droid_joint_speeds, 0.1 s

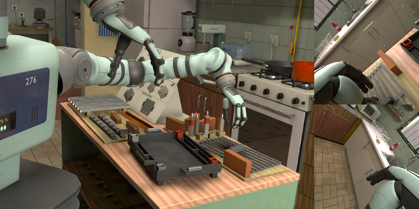R joints 145 40 -85 113 -108 99 -107, 339 55 1205, 0 0 -100, 100 0 0, 81, tips 13 -10 103, 18 89 104, 3 90 105. L joints 6 78 16 86 123 -87 -10, 439 531 990, 0 -1 -100, -87 50 0, 17, tips 13 -25 104, 18 -53 105, 4 -55 105. Torso joints 250. Base. Camera 644 -559 1340, -37 89 -27, 92 40 4

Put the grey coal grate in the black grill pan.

[0.00, 0.00, 0.00, 0.01, 0.00, 0.00, 0.00, 0.00, 0.000, 0.000, 0.000, 0.000, 0.000, 0.000, 0.000, 0.000, 0.000, 0.27, -0.28, -0.30, -0.39, -0.16, 0.00, -0.40, 0.76, 0.000, 0.000, 0.000, 0.000, 0.000, 0.000, 0.000, 0.000, 0.000, 0.000, 0.000, 0.000, 0.00]
